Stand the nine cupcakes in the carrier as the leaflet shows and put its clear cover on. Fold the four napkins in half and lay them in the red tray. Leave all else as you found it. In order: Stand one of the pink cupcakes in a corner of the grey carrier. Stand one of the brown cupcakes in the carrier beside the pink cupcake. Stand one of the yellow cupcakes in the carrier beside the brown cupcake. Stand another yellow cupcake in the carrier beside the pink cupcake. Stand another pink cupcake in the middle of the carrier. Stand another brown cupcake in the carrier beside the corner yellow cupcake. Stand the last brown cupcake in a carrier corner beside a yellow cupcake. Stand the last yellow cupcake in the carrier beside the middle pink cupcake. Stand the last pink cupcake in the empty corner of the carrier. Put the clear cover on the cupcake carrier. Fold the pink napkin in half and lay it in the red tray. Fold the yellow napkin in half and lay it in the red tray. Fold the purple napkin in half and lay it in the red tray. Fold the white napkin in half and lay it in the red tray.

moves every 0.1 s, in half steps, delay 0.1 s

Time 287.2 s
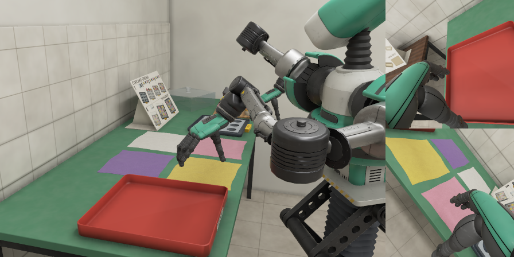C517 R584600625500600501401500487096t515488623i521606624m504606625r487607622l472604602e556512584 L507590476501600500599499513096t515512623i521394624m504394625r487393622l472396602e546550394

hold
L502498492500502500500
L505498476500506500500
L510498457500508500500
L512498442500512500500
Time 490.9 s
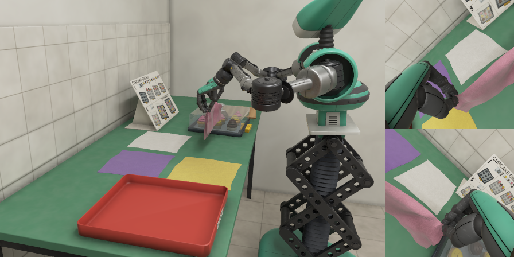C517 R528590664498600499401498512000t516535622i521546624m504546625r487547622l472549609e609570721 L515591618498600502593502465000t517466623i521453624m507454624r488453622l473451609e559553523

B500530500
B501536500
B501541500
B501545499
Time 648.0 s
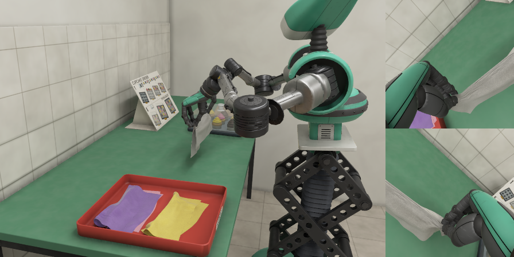C517 R515592610498600499401498516000t515536622i521546624m505545624r488547622l473549609e589574668 L500592564499600502592502461000t515464623i521453624m504456624r488453622l472451609e538558466

B491563502
B492564503
B491564503
R498500501 B491564503
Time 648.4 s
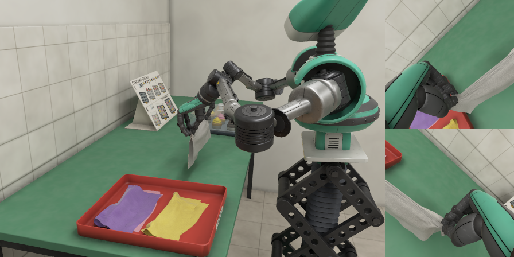C517 R512592587498600499401498515000t515536622i521546624m505545624r488547622l473549609e586574649 L498592541499600502592502461000t515464623i521453624m504456624r488453622l472451609e536558446

B491564502
B492563502
B491562503
B491560503
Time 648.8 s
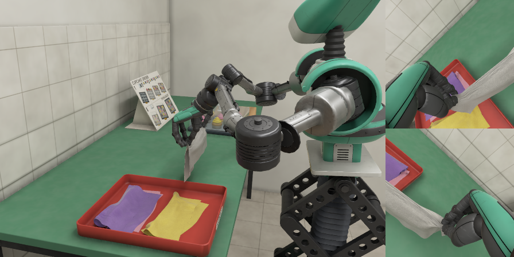C517 R508592558498600499401498515000t515536622i521546624m505545624r488547622l473549609e581574617 L494592511499600502593502462000t515464623i521453624m504456624r488453622l472451609e533558413

B492559503
B493557502
B493554502
B493550502
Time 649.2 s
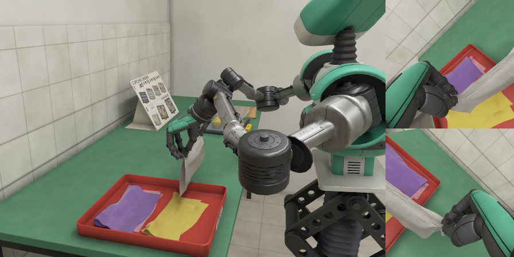C517 R505592536498600499401498514000t515536622i521546624m505545624r488547622l473549609e578574599 L492592489499600502593502463000t515464623i521453624m504456624r488453622l472451609e532558395

B493547502
B494544502
B494540501
B495536501
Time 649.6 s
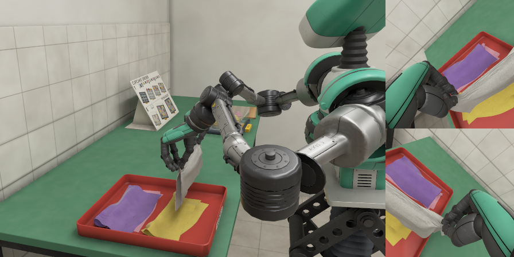C517 R503592514498600499401498513000t515536622i521546624m505545624r488547622l473549609e575574575 L489592467499600502593502463000t515464623i521453624m504456624r488453622l472451609e530558371

B496532501
B497527502
B497522501
B497517501
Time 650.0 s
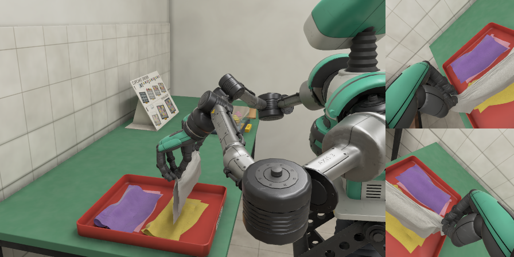C517 R501592502498600499401498513000t515536622i521546624m505545624r488547622l473549609e574574566 L488592455499600502593502464000t515464623i521453624m504456624r488453622l472451609e529558362

B498513500
B499508501
hold
hold
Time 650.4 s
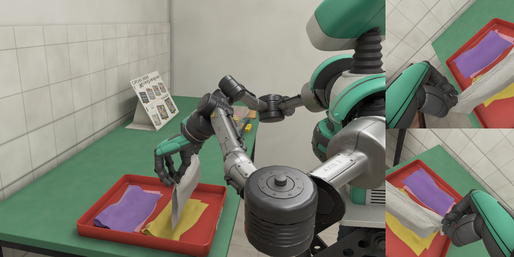C517 R501592496498600499401498513000t515536622i521546624m505545624r488547622l473549609e573574560 L488592449499600502593502464000t515464623i521453624m504456624r488453622l472451609e529558356

hold
hold
hold
hold
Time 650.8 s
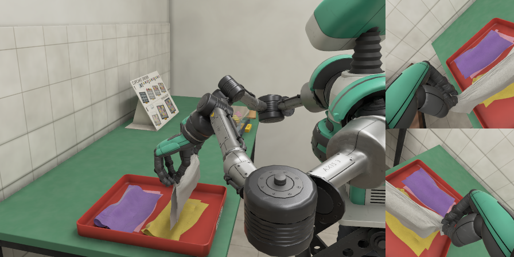C517 R501592497498600499401498513000t515536622i521546624m505545624r488547622l473549609e573574560 L487592450499600502593502464000t515464623i521453624m504456624r488453622l472451609e529558356

hold
hold
R501500502 L501500502
hold
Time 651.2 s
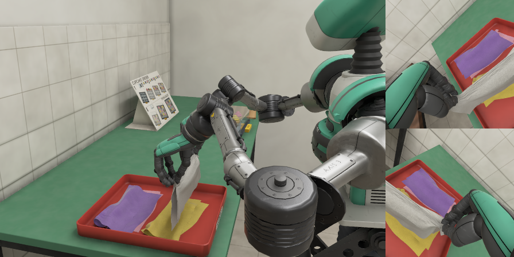C517 R501592496498600499401498513000t515536622i521546624m505545624r488547622l473549609e573574560 L487592450499600502593502464000t515464623i521453624m504456624r488453622l472451609e529558356

hold
L499500498
hold
hold
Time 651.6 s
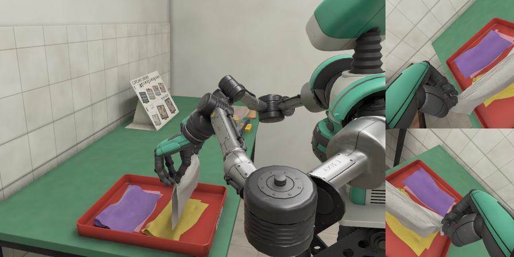C517 R501592496498600499401498513000t515536622i521546624m505545624r488547622l473549609e573574560 L488592450499600502593502464000t515464623i521453624m504456624r488453622l472451609e529558356

hold
hold
hold
hold
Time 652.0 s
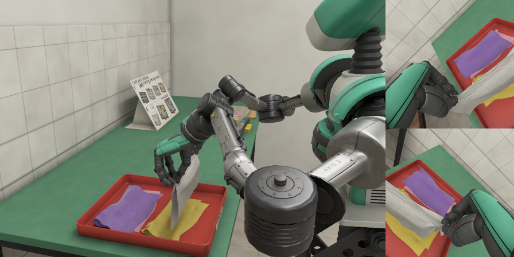C517 R501592496498600499401498513000t515536622i521546624m505545624r488547622l473549609e573574560 L488592450499600502593502464000t515464623i521453624m504456624r488453622l472451609e529558356

hold
hold
hold
hold
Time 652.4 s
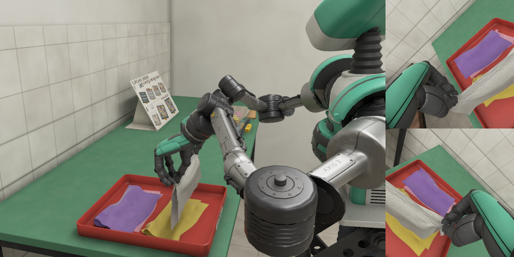C517 R501592496498600499401498513000t515536622i521546624m505545624r488547622l473549609e573574560 L488592450499600502593502464000t515464623i521453624m504456624r488453622l472451609e529558356

hold
R506508506499500498500 L507510505499500498500
R513518511499500494500 L513518511499500494500
R521526516498500492500 L521528516498500492500
R524530518497500490500 L523532516497500490500
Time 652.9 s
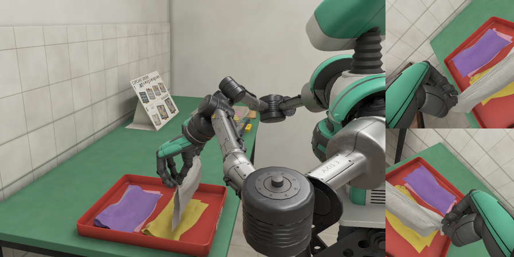C517 R503595498501600498401501513000t515536622i521546624m505545624r488547622l473549609e575575561 L490595451502600501593499464000t515464623i521453624m504456624r488453622l472451609e528559358

R525532520496500489500 L526534517498500489500
R525532520497500488500 L526532517497502488500
R524532518497500488500 L524534518497502488500
R523532519498500489500 L523534519496500489500m501508495
